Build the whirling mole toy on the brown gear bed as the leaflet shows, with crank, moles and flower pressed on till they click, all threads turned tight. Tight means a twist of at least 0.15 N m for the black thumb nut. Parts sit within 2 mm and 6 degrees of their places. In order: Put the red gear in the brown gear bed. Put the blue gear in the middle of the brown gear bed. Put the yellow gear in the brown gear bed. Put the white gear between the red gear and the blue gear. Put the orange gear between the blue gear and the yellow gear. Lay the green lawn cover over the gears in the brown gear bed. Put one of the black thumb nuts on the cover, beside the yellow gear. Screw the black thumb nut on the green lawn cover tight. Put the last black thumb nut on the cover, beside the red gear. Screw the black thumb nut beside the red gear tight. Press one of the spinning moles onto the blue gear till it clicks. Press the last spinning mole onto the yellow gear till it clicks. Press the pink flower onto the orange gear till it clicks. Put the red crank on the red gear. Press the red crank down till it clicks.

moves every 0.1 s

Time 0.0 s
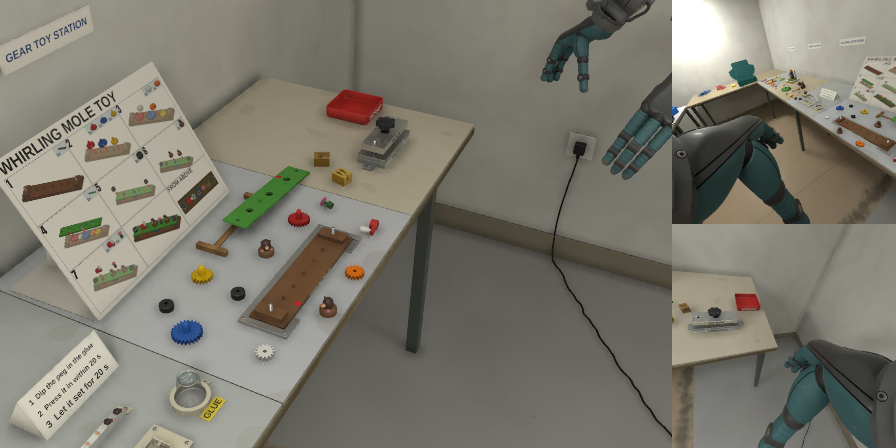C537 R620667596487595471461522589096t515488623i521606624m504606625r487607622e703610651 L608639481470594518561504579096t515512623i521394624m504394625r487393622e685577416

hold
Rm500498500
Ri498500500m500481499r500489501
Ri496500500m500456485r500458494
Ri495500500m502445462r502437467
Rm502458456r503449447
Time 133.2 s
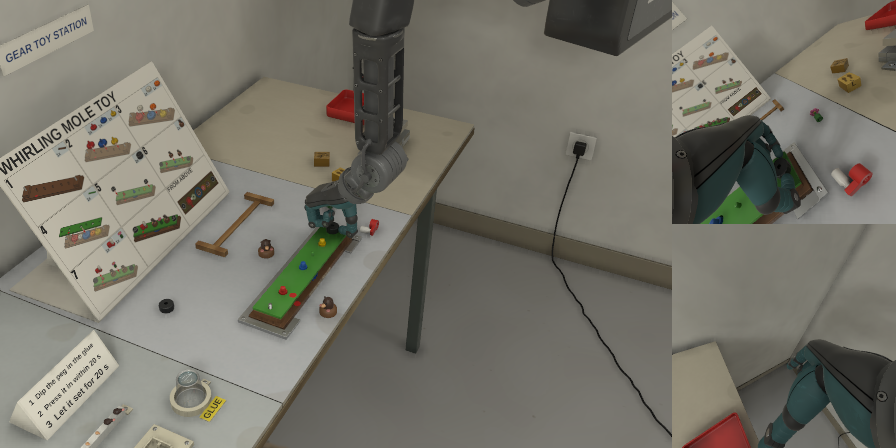C537 R524667683480595475486523596072t515488623i516605624m506544575r490540566e618610714 L500711524501600501588500453015t519475606i518432607m507456567r490459560e522575511

L501500499499456499500e497501504
L501500499499465500500m500500504r500501504e493501509
L501500498499483500500t499500500m500500503r500501504
Lm500500503
L500500499r500500502
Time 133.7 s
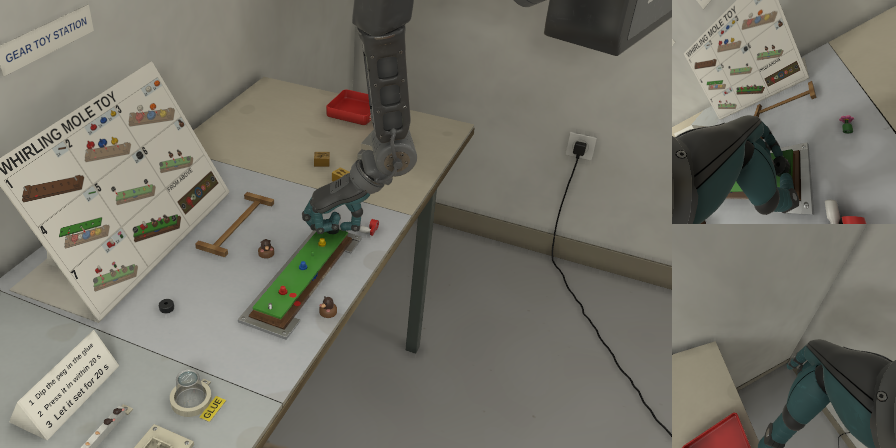C537 R524667683480595475486522596072t515488623i516605624m506544575r490540566e618610714 L501711524501600500600499498014t518474606i517433607m507457573r490460565e521575513

L500500500500500500500
L499500501500509500500t500498500i501502500
L498500501500527501500t501490497i502509496m500500499r500499498
L499500500501540501500t500496499i501504499m499500500r500499500e502499497
L499499499501545501500t500489496i501510496m500500498r500499498e498501503
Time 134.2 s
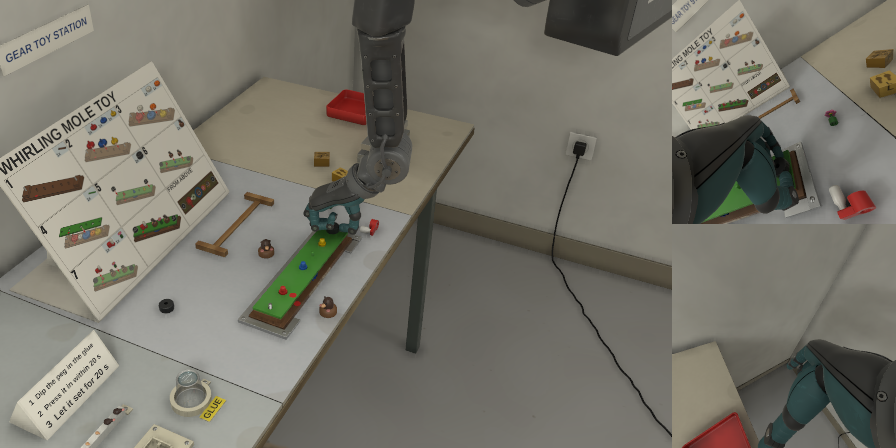C537 R525667683480595475486523596072t515488623i516605624m506544575r490540566e618610714 L500711524500600501594500466010t518472606i518436607m506457573r490459564e521575513

L499500500500546501500t500488495i501510495m500500497r500500497
L499500500500547501500i502511495r500500497e493505508
L498500500501549501500t500490496i502509496m500500497r500500497
L497500501501551500500t499494498i501506498m500500497r500500497e488509515
L497500502500549500500t499496499i500504499
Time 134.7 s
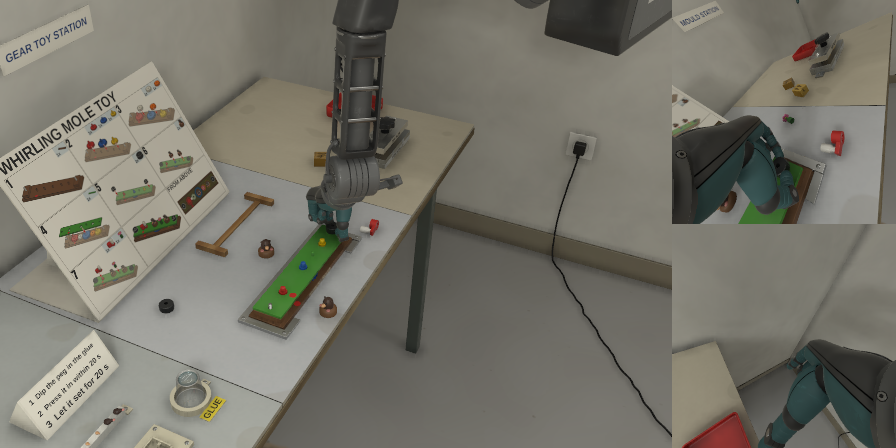C537 R525667683480595475486522596072t515488623i516605624m506544575r490540566e618610714 L501711524501600501534500406010t519471606i518436607m506457569r490459560e517578517

L498500501500518500500t499498499i500502499m500500501r500500501
L498500501500478500500t499501500i500499500e506495492
L498500501500455500500t499503500i500497500
L499500501500450499500t499504500i499496500e512491485
L500500500500452499500i500497500
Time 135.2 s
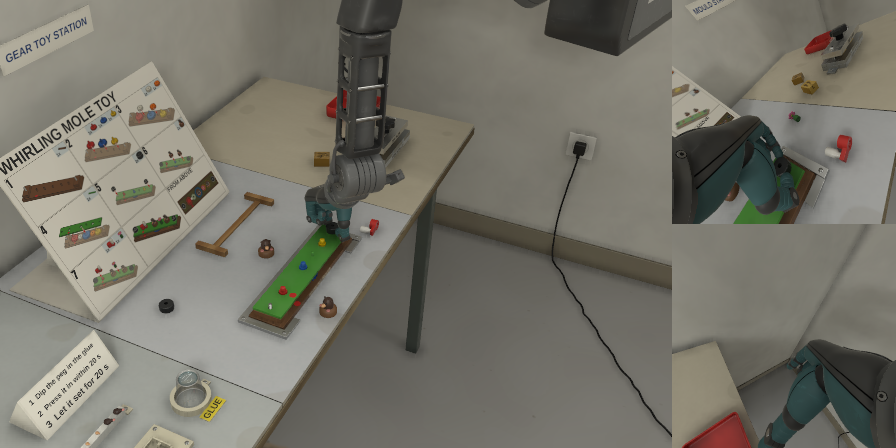C537 R524667683480595475486523596072t515488623i516605624m506544575r490540566e618610714 L500711524501600501561500420014t518474606i518433607m506457570r490459561e520576514

L500500500500454500500e511495486
L501500500500456499500t500499500i500501500m500500501r500500501
L501500500500457499500m500500502r500500502
L500500500499461499500t499496500i500503500m500500505r500501505e495501507
L501501499499489500500t499494498i500505498m500500503r500501503e493500510
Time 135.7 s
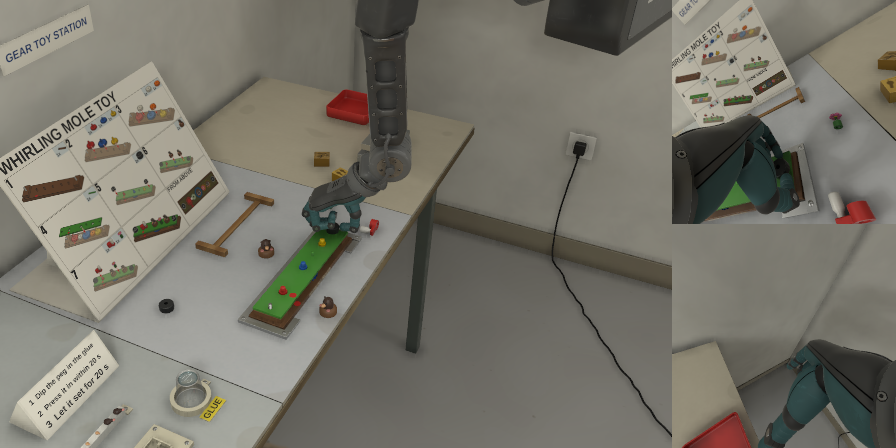C537 R524667683480595475486522596072t515488623i516605624m506544575r490540566e618610714 L500711525501600501599499487014t518474606i517433607m506457572r490459564e522575511

L500500499499522501500t499498500i500502500m500500502r500500502
L499500498500540501500t500494498i501506498m500500499r500500499
L498500498500545501500t501489496i502511495m500500497r500500497e497501503
L498500499500546501500t500487494i502512494
L498500500500548501500t500490495i502510495m500500497r500500497e491506510
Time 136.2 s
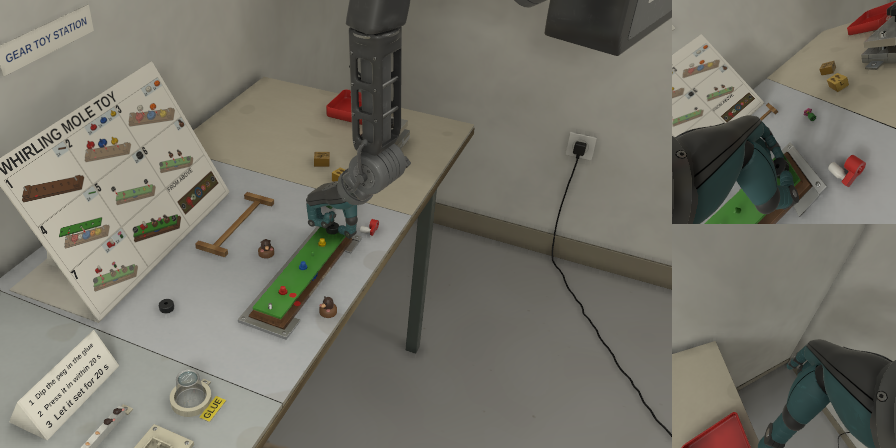C537 R525667683480595475486522596072t515488623i516605624m506544575r490540566e618610714 L501711525500600500573500432010t519471606i518436607m506457571r490460563e520575514

L498500500501550501500t499493497i501506497m500500497r500500497
L497500500501551500500t498496498i501504498m500500497e487512516
L497500501500539500500t498498499i500502499m500500499
L497500501500502500500t499500500i500501500m500500501r500500501
L497500501500468500500t500502500i500499500m500500502r500500502e509494487
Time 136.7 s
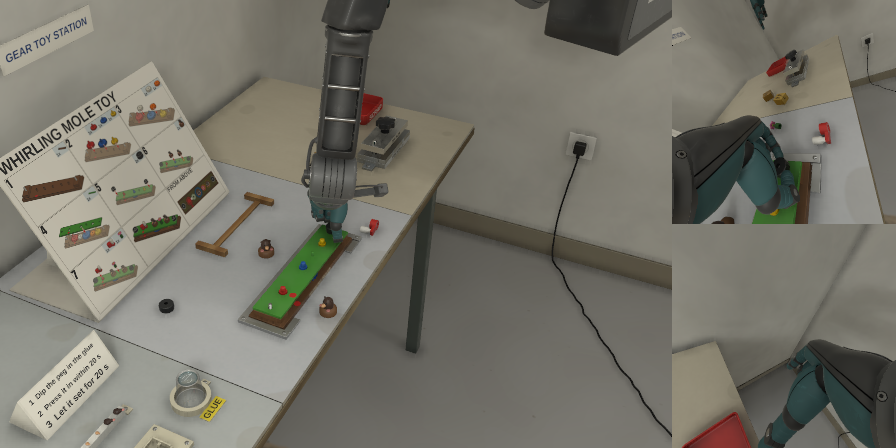C537 R524667683480595475486522596072t515488623i516605624m506544575r490540566e618610714 L501711525501600500520500402010t520471606i518436607m506457568r490460560e516578518

L498500500500452500500t499504501i499496500
L499500500500450499500e512493485
L500500500500453499500t500502500
L501500500499456499500t500499499i500501500e510496488
L501500500499456499500i500501500m500500501
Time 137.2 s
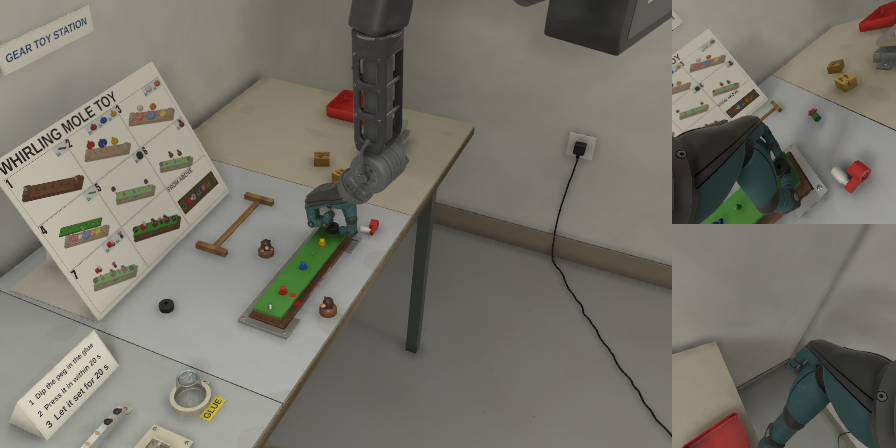C537 R524667683480595475486523596072t515488623i516605624m506544575r490540566e618610714 L500711525500600501587500450015t519475607i517432607m506457570r490460562e522575511

L501500499500456499500t499499500m500500502r500500502e497500504
L501500499499470499500t498498500i500501500m500500504r500500504e490501515
L500500499499503500500t499491497i501507497m500500502r500500502
L498500499500531501500t499498499i500502499m500500502r500500502e499500502
L499500498500543501500t501490497i502509497m500500499r500500499e498501502
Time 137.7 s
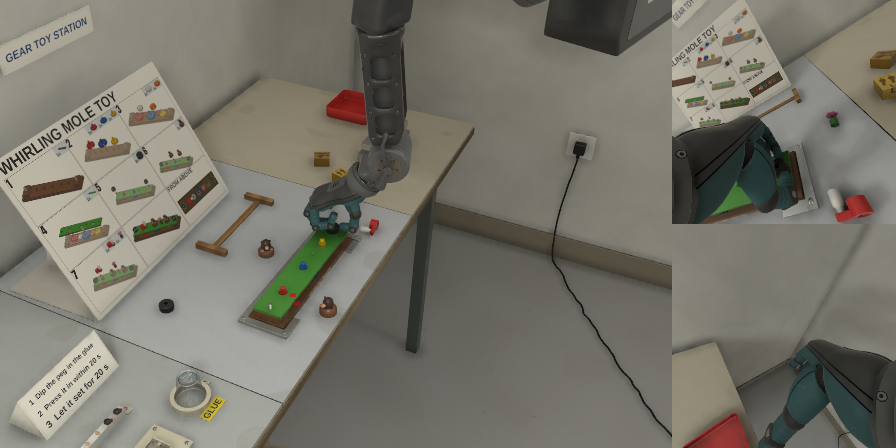C537 R524667683480595475486522596072t515488623i516605624m506544575r490540566e618610714 L501711525501600501595500469010t518471606i518436606m506457573r490460565e521575514

L499500498500546501500t500487495i502511495m500500497r500500497e495503506
L498500499501548501500
L498500500501549501500m500500497r500500497e492508509
L497500500500550501500t498491497i501508497m500500497r500500497
L497500501500551501500t498494498i501506498m500500497e486511519
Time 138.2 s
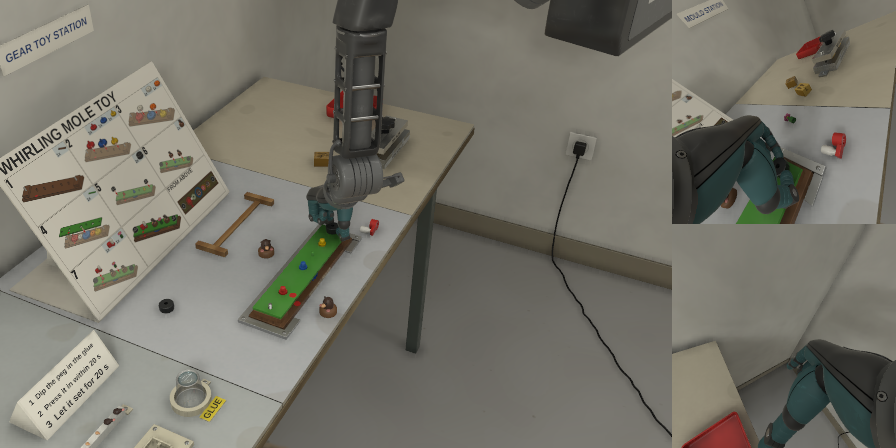C537 R525667683480595475486522596072t515488623i516605624m506544575r490540566e618610714 L501711525501600500538500408009t519471606i518436607m507457569r490460561e517577518

L497501501500526500500t499497499i500503499m500500499r500500499
L497501501500486500500t500500499i500499500m500500502r500500502
L497501500500459500500t500502500i500497500
L498501500500451499500t499504501i499496500e513493482
L500500500500451499500t500503501
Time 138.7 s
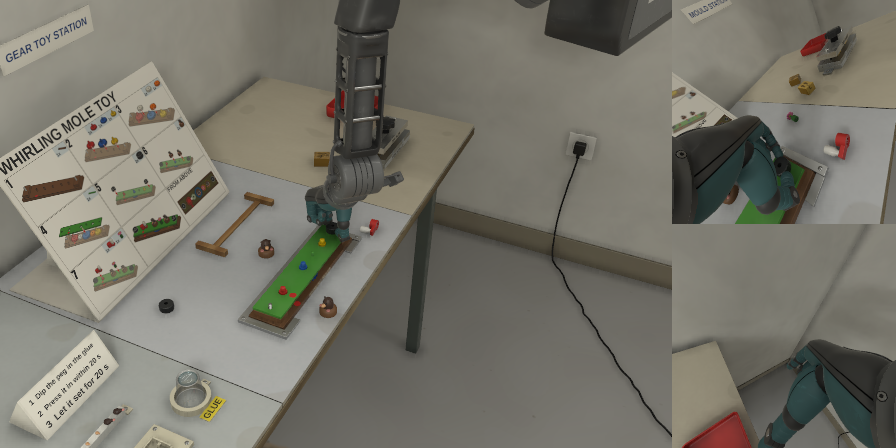C537 R524667683480595475486523596072t515488623i516605624m506544575r490540566e618610714 L500711524501600500557500418013t519473606i517433607m507457570r490460562e519576515

L500500500500453499500t500502500i500498500
L501500500500455499500t500499499i500501500e509496489
L501500500499456499500m500500501r500500501
L501500500499458499500t498496500i500503501m500500504r500500504e495500507
L501500499499484500500t499494499i501504499m500500503r500500503
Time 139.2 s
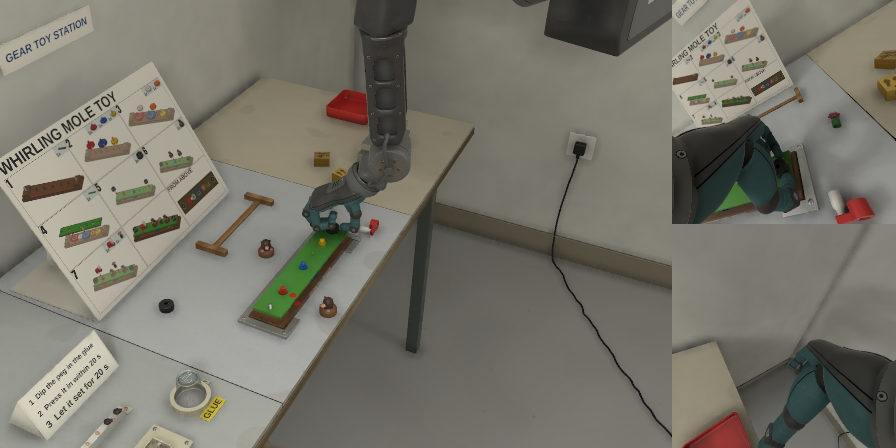C537 R525667683480595475486523596072t515488623i516605624m506544575r490540566e618610714 L500711525501600501599499486013t519473606i517433608m507457571r490460563e521575513

L500500499499519501500t499498500i500502500m500500503r500500503e497500504
L498500498500540501500t500495498i501506497m500499500r500499500
L498500498500545501500t500491496i501509496m500500497r500500497e497502504
L498500499501546501500t500490496i502509496
L498500499501548501500t499492497i501507497m500500497r500500497e492506509
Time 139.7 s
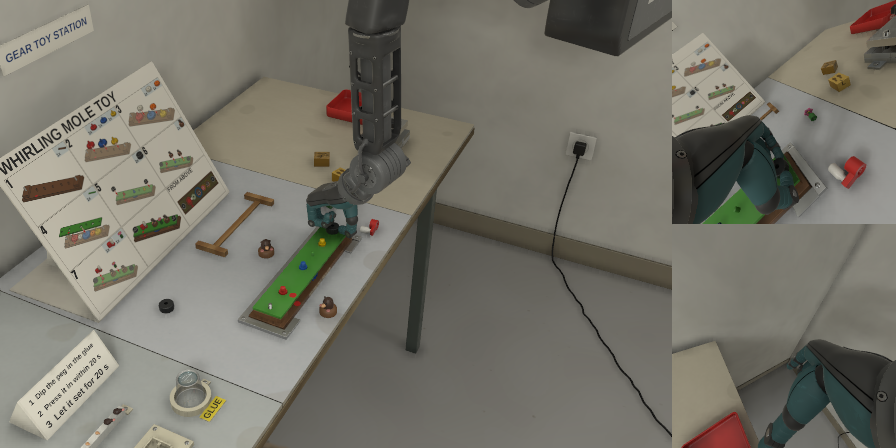C537 R525667683480595475486522596072t515488623i516605624m506544575r490540566e618610714 L501711525500600500574500433010t519471606i518436607m507457571r490460563e520575514

L497500500500549501500t499495498i501504498m500500497r500500497
L497500500500551501500t498497499i500503499m500500497e487510517
L497500501500543500500t498498499i500502499
L497500501500507499500t499500500i500501500m500500501r500500501
L497500500500470500500t499501500i500499500m500500502r500500502e509494487
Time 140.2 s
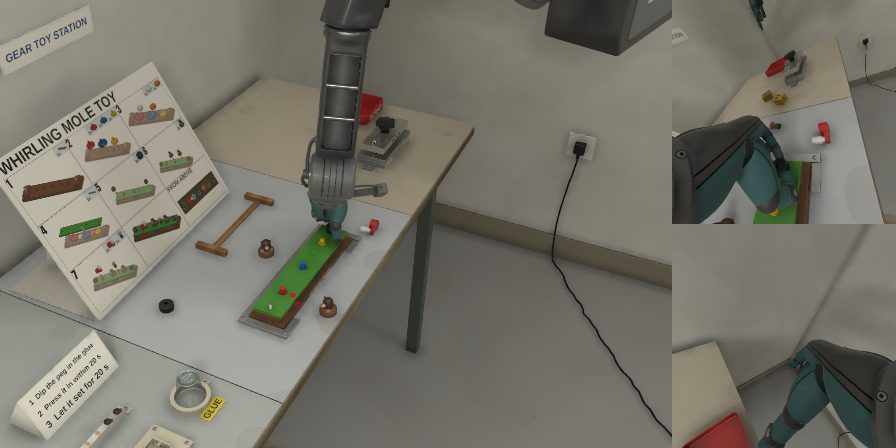C537 R524667683480595475486522596072t515488623i516605624m506544575r490540566e618610714 L501711525501600500518500402010t520471607i518436607m507457568r490460561e516579520

L498500500500452500500t499504501i500496500
L499500500500450499500e512493484
L500500500500453499500t500503500
L501500500499455499500t501500499i500501500e511496486
L501500500499456499500t500499499i500501500m500500502r500500501
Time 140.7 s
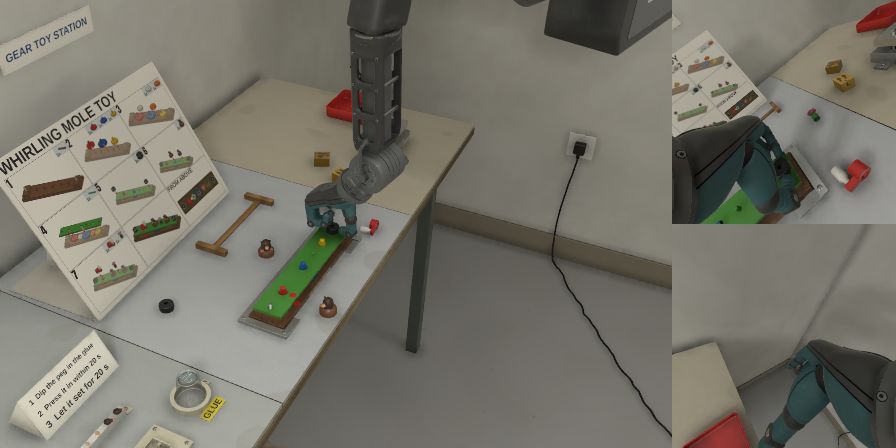C537 R524667683480595475486522596072t515488623i516605624m506544575r490540566e618610714 L500711525501600501586500449016t519475607i518433607m507457570r490460562e522575512

L500500499500455499500t499498499m500500503r500500502e500500500
L501500498499468500500i500501500m500500504r500500503e492501511
L500500499499502500500t499491497i501507497m500500501r500500501
L499500500500531501500t499498500i500502500m500500502r500500502
L499500498501543501500t500490497i501509497m500500499r500500499e499501501
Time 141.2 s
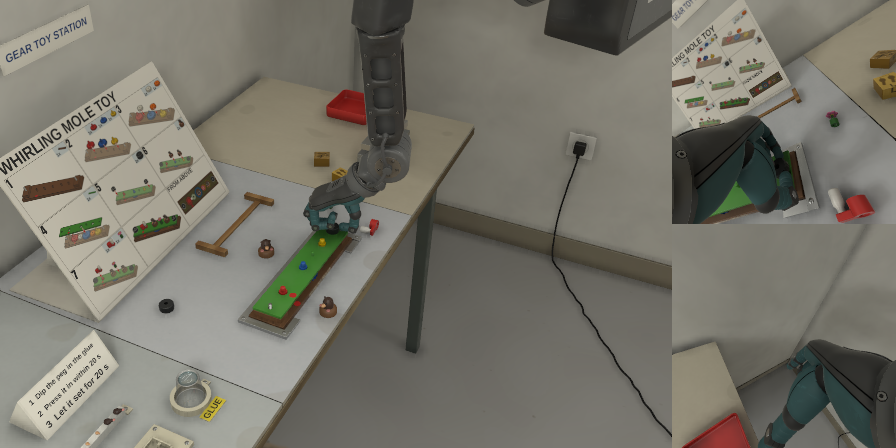C537 R524667683480595475486522596072t515488623i516605624m506544575r490540566e618610714 L500711525501600500595499469010t518472606i518436607m507457573r490460565e521575513

L499500498500546501500t500487495i502511495m500500497r500500497e495504506
L498500499500547501500t500489495i502510495e493506508
L498500500501549501500t499490496i502509496m500500497r500500497
L497500500501550501500t499493498i501506498m500500497r500500497e488510515
L497500501500551501500t498495498i500504498m500500497
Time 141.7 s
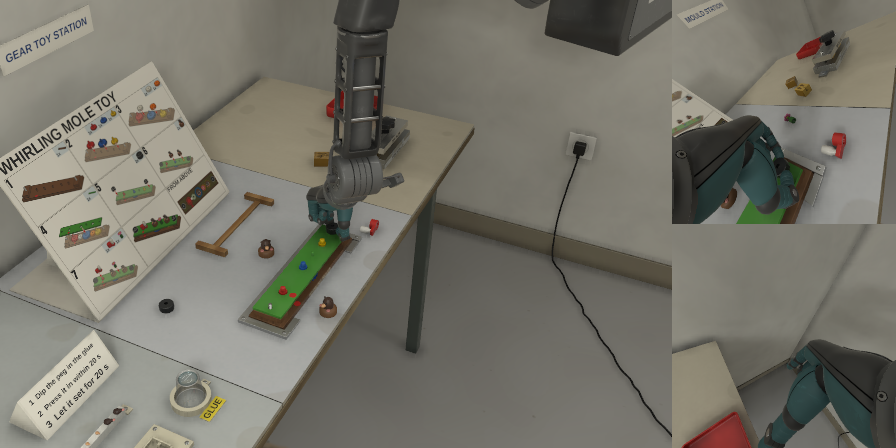C537 R525667683480595475486523596072t515488623i516605624m506544575r490540566e618610714 L501711525500600501538501408010t520471606i518436607m507457569r490460561e517577517

L497501501500539500500t498497499i500503499m500500497r500499497
L497501501500520500500t497498499i500502499m500500497
Lt497499499m500499498r500499499
Li500501500m500499501r500499501
Lt497500500r500500502
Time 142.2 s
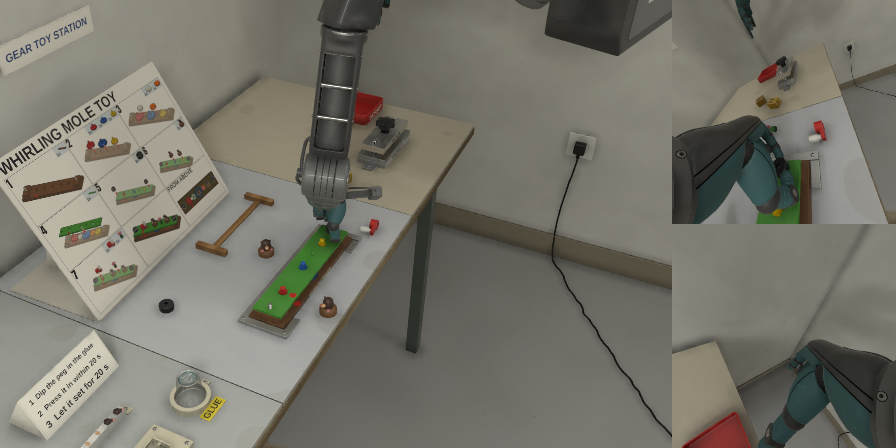C537 R525667683480595475486522596072t515488623i516605624m506544575r490540566e618610714 L501711525501600500503500400010t519471606i518436607m507456566r490458558e515579521

L497500502500487500500t499500500m500500501r500500501
L497500501500466500500t501500500i500500499m500501499r500500499e509493487
L498500501500453499500t500502500i500497500
L499500500500450499500t500503500i499496500r500500499e513491483
L501500500500451499500
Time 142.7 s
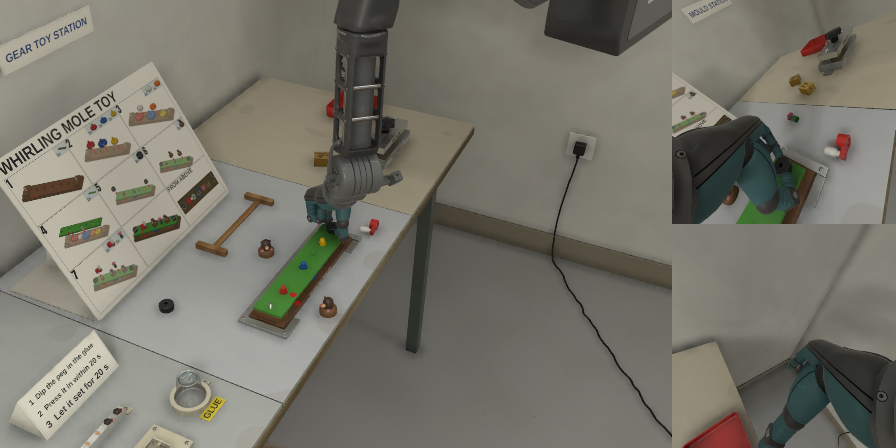C537 R524667683480595475486523596072t515488623i516605624m506544575r490540566e618610714 L500711524501600501557500418014t519474607i517433607m507457566r490458558e519576515

L501500500500453499500i500498500
L500500500499456499500t500499500i500501500m500500501r500501501e509497489
L500500500499457500500t499499500i500501500m500500505r500501504
L501500500499457499500t498497500i500502500m500500508r500501508e496501505
L501501499499482499500t499495499i501503499r500500506e492501511
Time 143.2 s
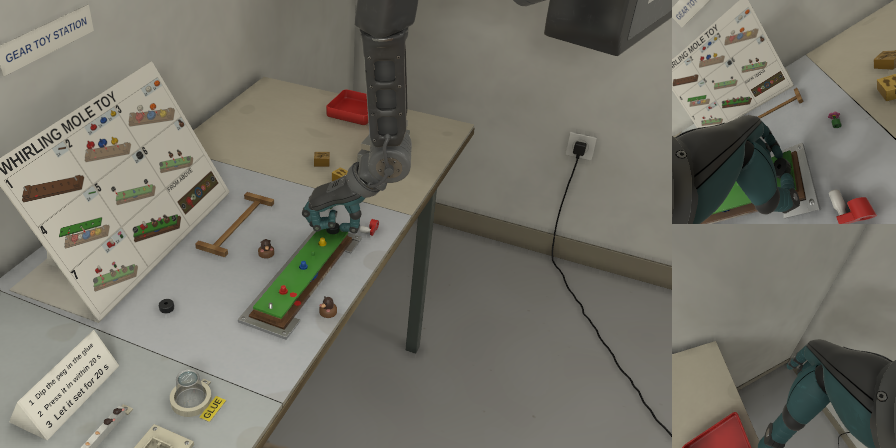C537 R525667683480595475486523596072t515488623i516605624m506544575r490540566e618610714 L500711524501600501599499486014t518474607i517433607m507457570r490460562e522575512

L500501499500517501500t500487495i502511495m500500501r500500501
L499500498500539502500t502480491i504518491m500500497r500500497
L498499498500544501500t501483492i502514493e498501503
L498499500500546500500i501515493m500500497r500500497e494503508
L498500501501548500500t501486494i498512494m500500497r500500497e491505511
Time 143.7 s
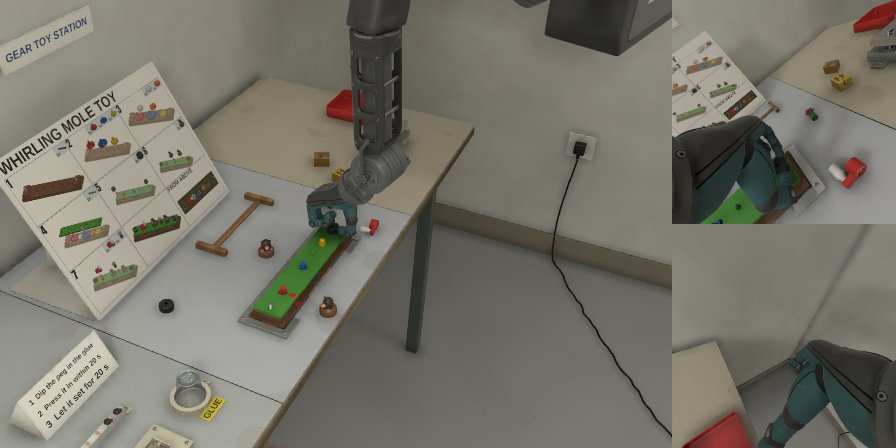C537 R525667683480595475486522596072t515488623i516605624m506544575r490540566e618610714 L501711525501600500575500434009t518471606i518436607m507457570r490460562e520575514

L497500500501549501500t500489496i501509496m500500497
L497500501501551501500t499493497i501506497m500500497r500500497e489509514
L497500501500545501500t499496498i501504498
L497500501500510500500t499498499i500501499m500500501r500500501
L497500501500472500500t500501500i500499500e507495490
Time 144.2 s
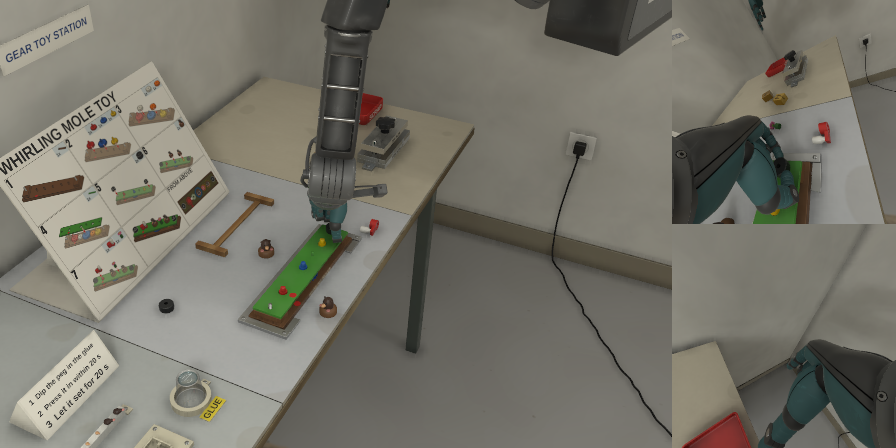C537 R524667683480595475486522596072t515488623i516605624m506544575r490540566e618610714 L501711525501600500517500402010t519471606i518436607m507457566r490460559e516579519

L498500500500453500500t499503500i499496500
L499500500500450499500t499504501e512491485
L500500500500453499500t500503500
L500500500499455499500i500499500e511495487
L500500500499456499500t500499499i500501500m500500502r500500501
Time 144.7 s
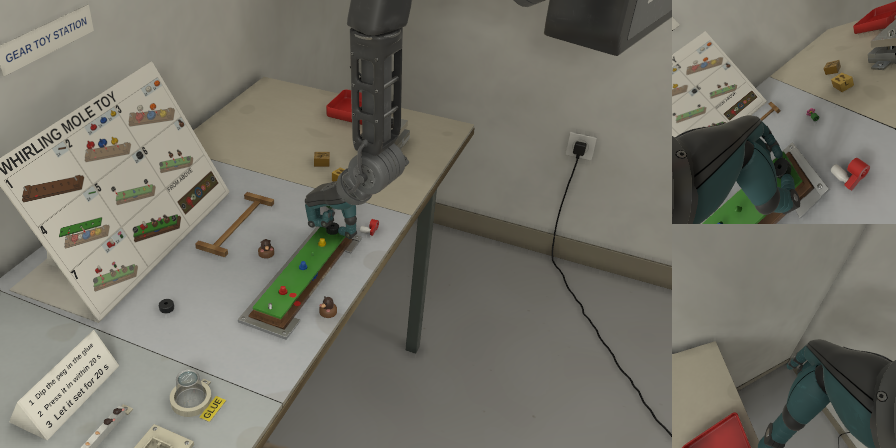C537 R524667683480595475486523596072t515488623i516605624m506544575r490540566e618610714 L500711524501600501585500448016t519475607i517432607m507457568r490460560e522575512

L501500500500456499500m500500503r500500503
L501500499499465499500t498498500i500500501m500500506r500500506e494501508
L501500499499496500500t499492498i501507498m500500503r500500503
L499500499500527501500t499497500i500501500m500500503r500500503e498500503
L499500498500542501500t501491497i502509496m500499500r500500499e498501503
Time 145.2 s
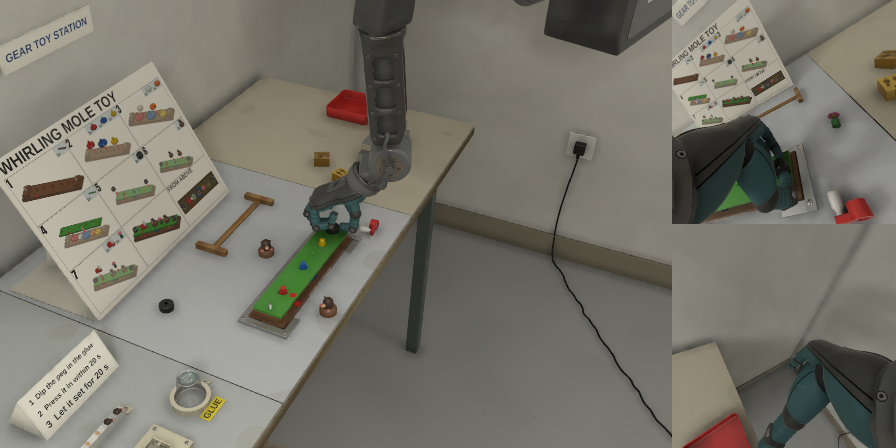C537 R524667683480595475486522596072t515488623i516605624m506544575r490540566e618610714 L500711525501600501596500472010t518472606i518436607m507457573r490460565e521575512

L499500498500545501500t500487495i502511495m500500497r500500497e496501505
L498500499501547501500
L498500500501549501500m500500497r500500497e492507509
L497500500500550501500t499491497i501508497m500500497r500500497
L497500501500551501500t499494498i501506498m500500497e486511518
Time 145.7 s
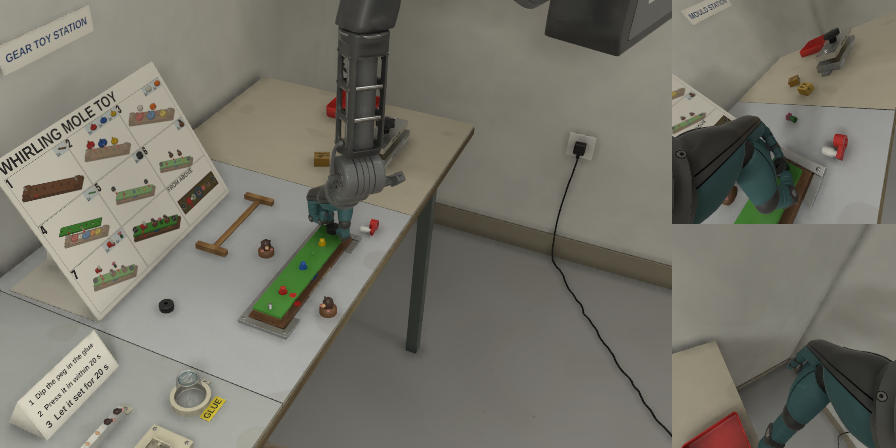C537 R525667683480595475486522596072t515488623i516605624m506544575r490540566e618610714 L501711525500600500541500409010t519471606i518436607m507456569r490460561e518577516

L497500501500533500500t499497499i500503499m500500499r500500499
L497500501500494500500t499499500i500500499m500500502r500500502
L497500500500463500500t499502500i500497500
L498500500500451499500t499504501i500495500e513492483
L499500500500451499500
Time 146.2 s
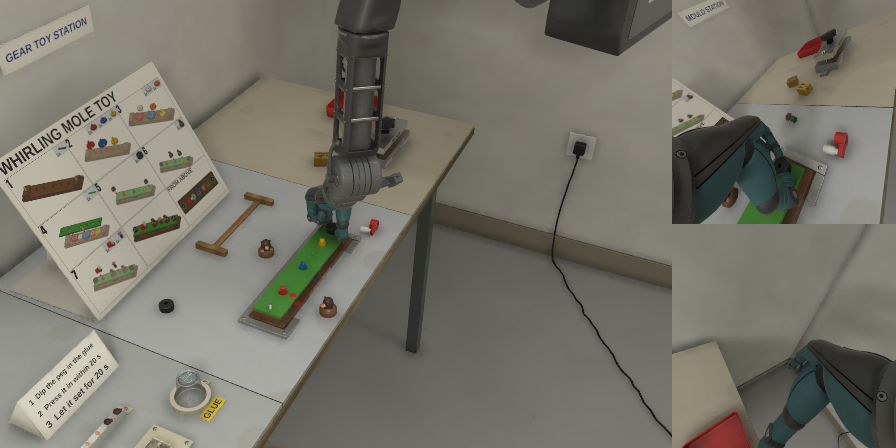C537 R525667683480595475486523596072t515488623i516605624m506544575r490540566e618610714 L500711524501600501555500416013t518473607i518434607m507457570r490460562e519576515

L500500500500454499500t500502499
L501500500500456499500t500498499i500501500e510497487
L501500500499456499500t500498499
L501500500499456499500m500500501r500500501e495500507
L501501499499476500500t499497499i500502499m500500504r500500504e489501515
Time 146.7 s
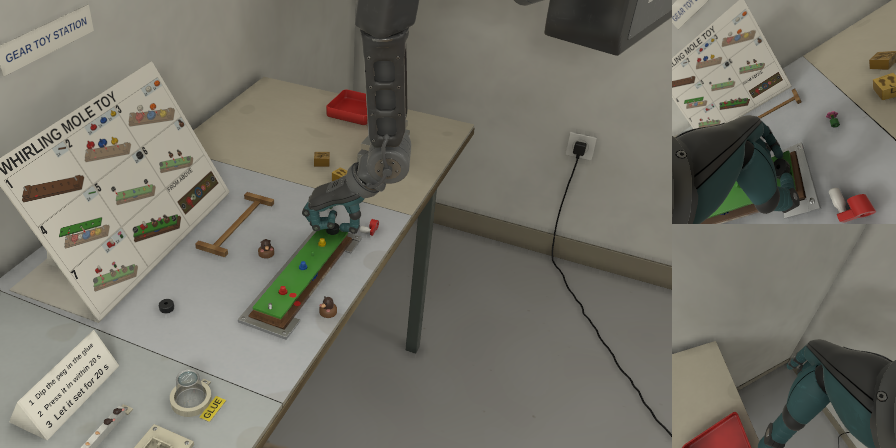C537 R525667683480595475486523596072t515488623i516605624m506544575r490540566e618610714 L500711525501600501599499483014t518474606i518433607m507457570r490460562e522575511

L500501499499510500500t500489496i502510496m500500502r500500502
L498500499500535501500t499496499i500504499m500500502r500500502
L498499498500544501500t500489496i501510496m500500499r500500498e498501503
L498500498500546501500t500486494i502512494m500500497r500500497e494503508
L498500498501548501500t499488495i502511495
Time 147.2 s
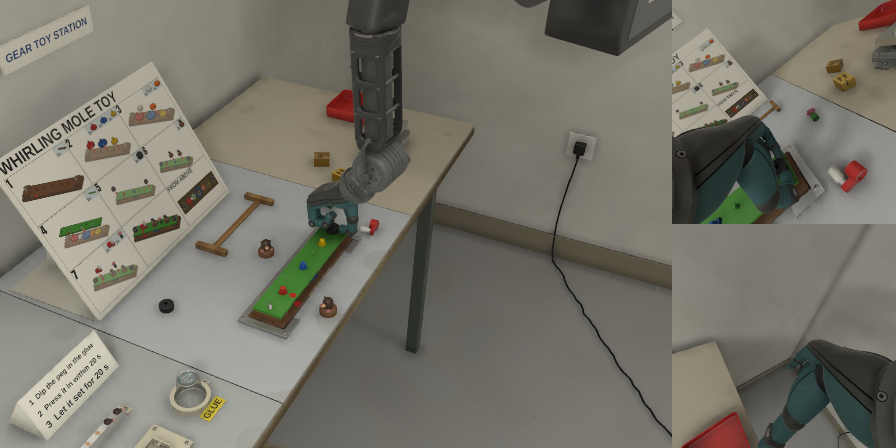C537 R525667683480595475486522596072t515488623i516605624m506544575r490540566e618610714 L501711525501600500578500437009t519471606i518436607m507457572r490460563e519575515

L497500499501549501500i502510496m500500497r500500497e491508510
L497500500500550501500t498493497i501507497m500500497r500500497
L496500501500549501500t498495498i501505498e487511518
L496500500500519500500t499498499i500502499m499500500r500500501
L496500500500479500500t499500500i500499500m500500502r500500502
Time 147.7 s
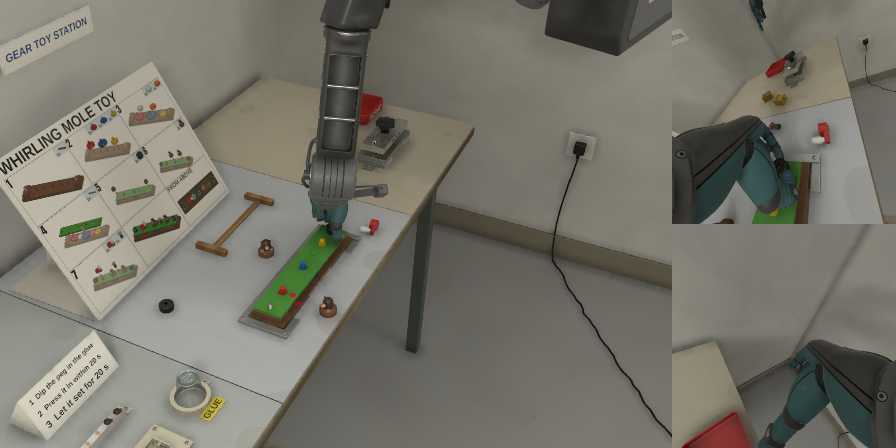C537 R525667683480595475486522596072t515488623i516605624m506544575r490540566e618610714 L501711525501600500515500401009t520471606i518436607m506457568r490460560e515579521

L497500500500455500500t499503500i499497500e512491483
L498500500500450499500t499504501i499496500
L499500500500452499500
L500500500500455499500t500501500e513495483
L501500500499456499500t500499499i500501500
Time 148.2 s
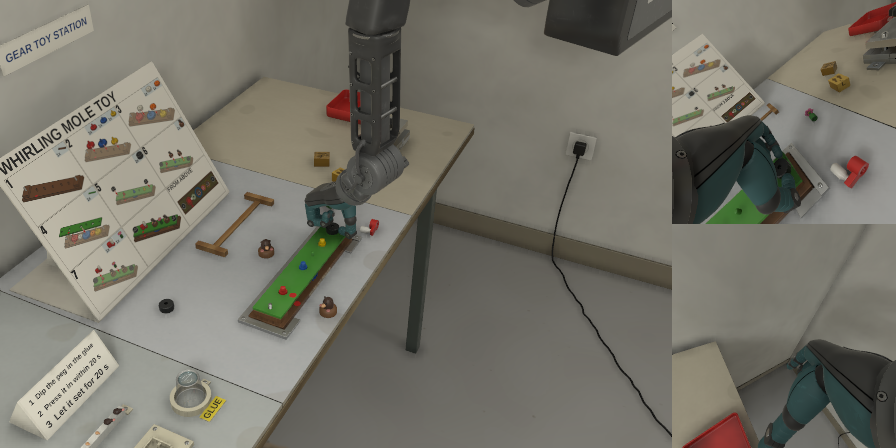C537 R524667683480595475486523596072t515488623i516605624m506544575r490540566e618610714 L500711524501600501583500445015t520475607i517432607m507457570r490460562e521575512

L500500500499455499500m500500501r500500501
L501500499499461499500t498498500i500501501m500500505r500500504e493501510
L501500499500491500500t498493498i501505498m500500503r500500503
L500500499500524501500t498498500i500502500m499500503r500500503e498500503
L498500498500541501500t500493497i501507497m500500499r499500500e499501501
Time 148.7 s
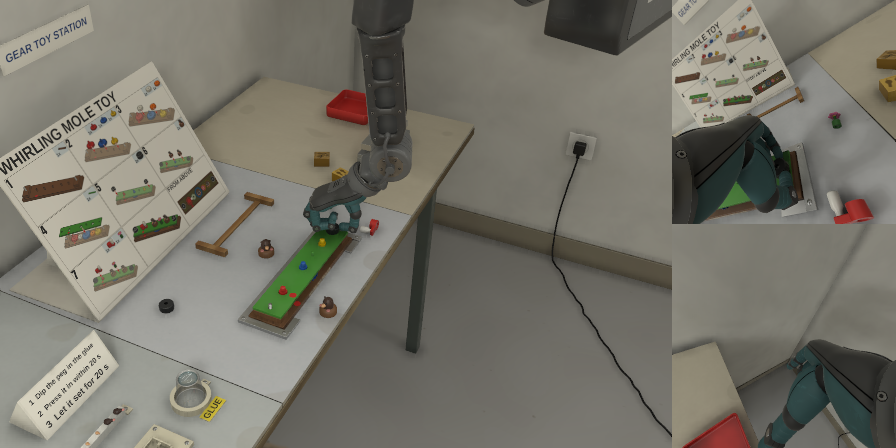C537 R524667683480595475486522596072t515488623i516605624m506544575r490540566e618610714 L501711525501600501596500473010t518471606i518436607m506457573r490460565e521575513

L498500498500545501500t500487495i502512495m500500497r500500497e496502505
L498500499500547501500i502511495
L498500500500549501500t500488495m500500497r500500497e492507510
L497500500501550501500t499492497i501507497m500500497r500500497
L497500501501551501500t499494498i501505498m500500497e487511517
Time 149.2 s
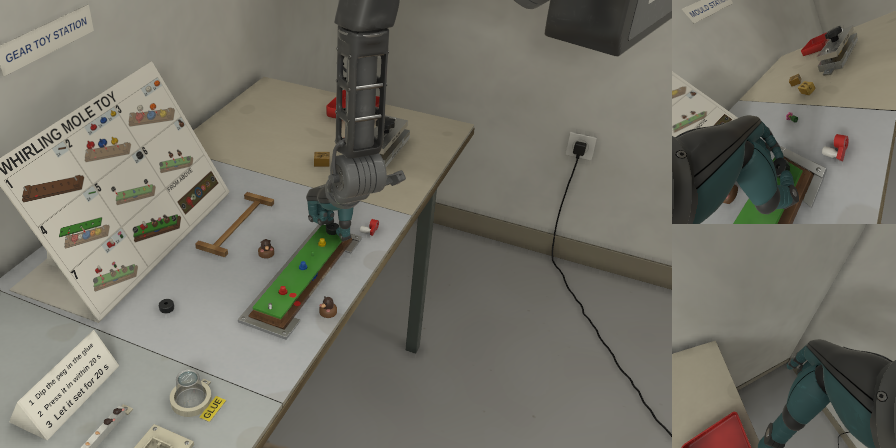C537 R525667683480595475486523596072t515488623i516605624m506544575r490540566e618610714 L501711525501600501543500410010t519471606i518436607m506457569r490460561e518577517

L497500501500536500500t499496499i501503499m500500499r500500499
L497500501500498500500t500499500i500501500m500500501r500500501
L497500501500465500500t499502500i499498500m500500502r500500502e510494485
L498501500500451499500t499504500i499496500
L499501500500451499500e511492486
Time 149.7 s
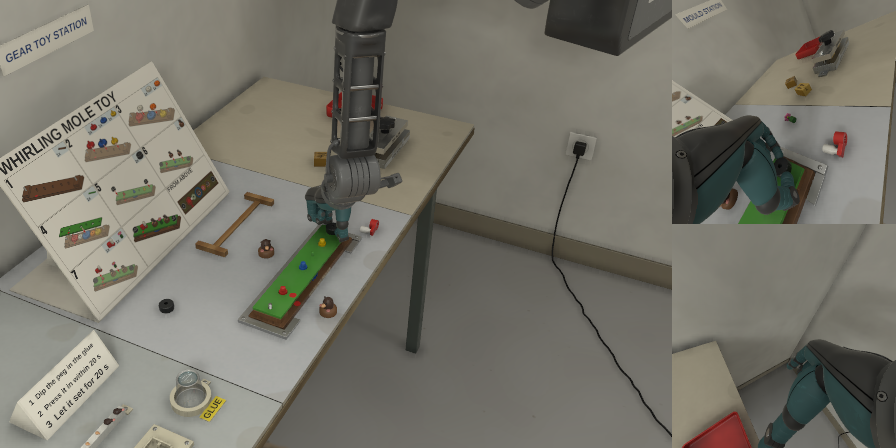C537 R525667683480595475486523596072t515488623i516605624m506544575r490540566e618610714 L500711524501600501554500416013t519473607i517434607m506457569r490460562e518577516

L501500500500454499500t500502500e511494486
L501500500499456499500t500499500i500501500
L500500500499456499500i500501500m500500502r500500501
L500500500499455499500t499499500m500500503r500500503
L501500499499464500500m500500503e493501510
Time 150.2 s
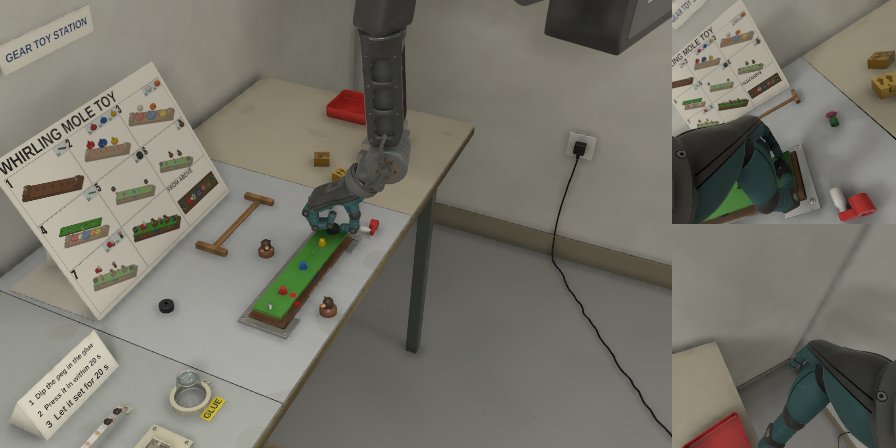C537 R524667683480595475486522596072t515488623i516605624m506544575r490540566e618610714 L500711525501600501598499482014t519474607i517433607m506457571r490460563e522575512

L502500498499482500500i500499500m500500503r500500503
hold
Lt499500500
L499500500500500500500
hold
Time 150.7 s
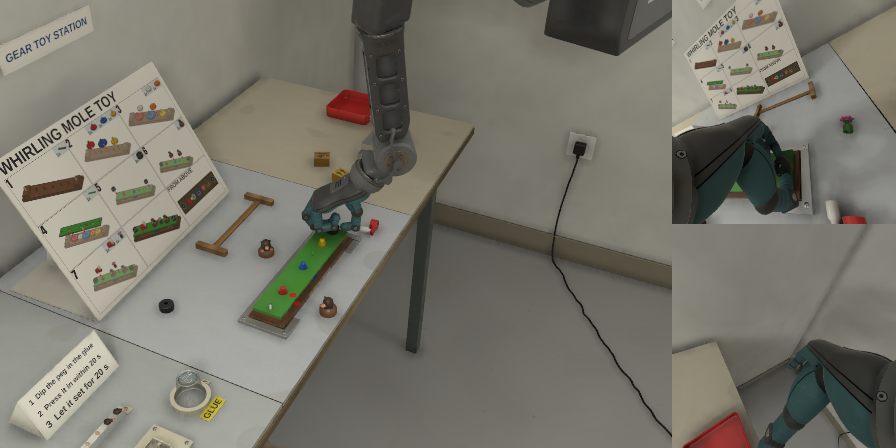C537 R524667683480595475486522596072t515488623i516605624m506544575r490540566e618610714 L501711524501600500600499498014t517474607i517432607m506457574r490460566e520575514

hold
L500500499
L500500499500503500500t500498500
L499500500500518501500t501493498i501506498m500500499r500500499
L499500501500535501500t500498500i500503500m499500500r500500501
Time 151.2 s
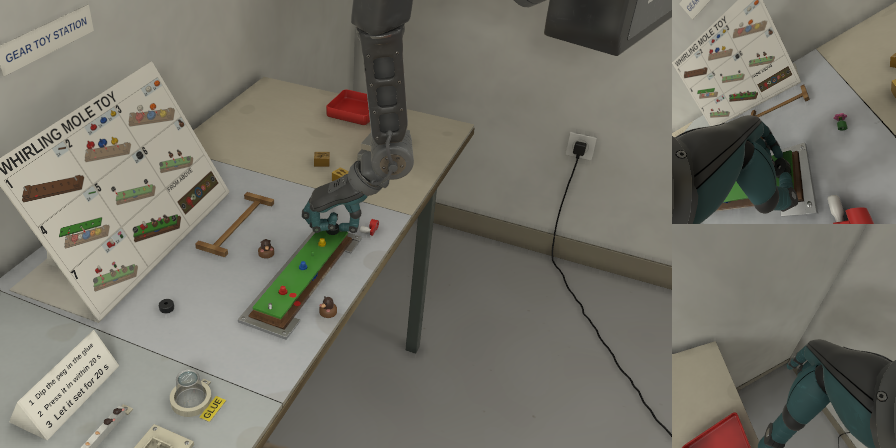C537 R524667683480595475486522596072t515488623i516605624m506544575r490540566e618610714 L500711524500600500598500481011t518472606i518435607m506457574r490460566e520575514

L500500500500543501500t500492497i501508497m500500499r500500499e501500498
L499500499501545501500t501485493i502512494m500500497r500500497e497502503
L498500499501546500500
L498500500500548500500t500486494i502512495m500500497r500500497e492506510
L497500501500550501500t499489495i502509496m500500497r500500497
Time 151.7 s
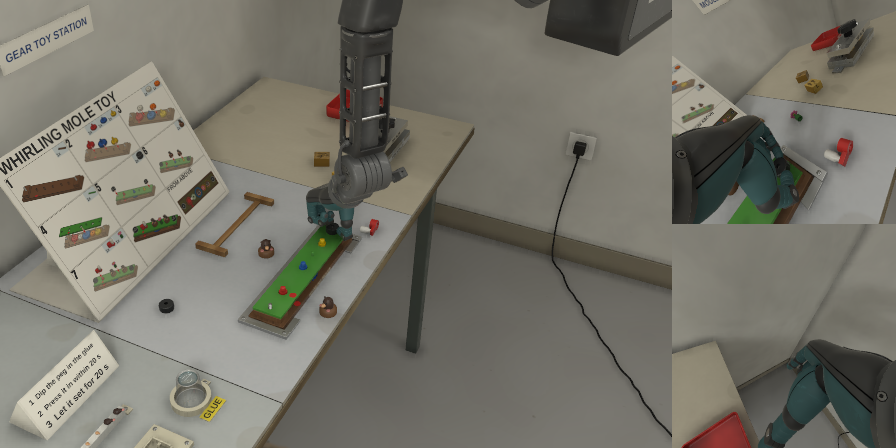C537 R525667683480595475486523596072t515488623i516605624m506544575r490540566e618610714 L501711524501600500551500414010t519471606i518436607m506457570r490460562e519576515

L497500501501551501500t498492497i501507497m500500497e487511517
L497500501501536500500t499495498i501504498m500500499r500500499
L497500501500498500500t500499500i500501500m500500501r500500501
L497500501500465500500t500502500i500498500m500500502r500500502e510493486
L499500501500451500500t499504501i499496500
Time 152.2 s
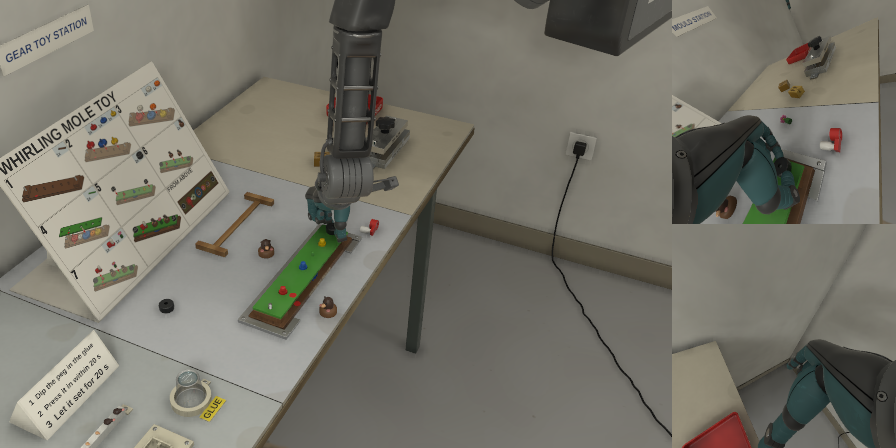C537 R525667683480595475486523596072t515488623i516605624m506544575r490540566e618610714 L500711524500600500545500411012t520472607i518435607m506457570r490460562e517577517

L500500501500450499500e511492486
L501500500500453499500t500502500
L500500500500456499500t500499499i500501500e510496487
L500500500500457499500t499498499i500501500m500500502r500500502
L500500500499456499500m500500503e499500502
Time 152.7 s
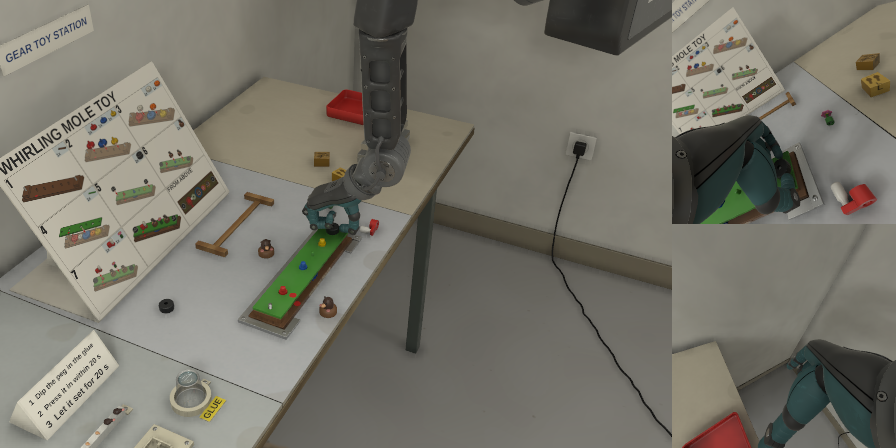C537 R524667683480595475486523596072t515488623i516605624m506544575r490540566e618610714 L500711524501600501596500473014t519474606i517433607m506457571r490460563e522575511

L501501499499472500500t498497499i500501500m500500504r500500503e492501511
L500500499499506500500t500490497i502508497m500500501r500500501
L499500499500534501500t501482492i503516492m500500497r500500497
L499499498500544501500t502477489i504520489r500500497e499501501
L498500499500546501500t501482491i503515492m500500497r500500497e495503506
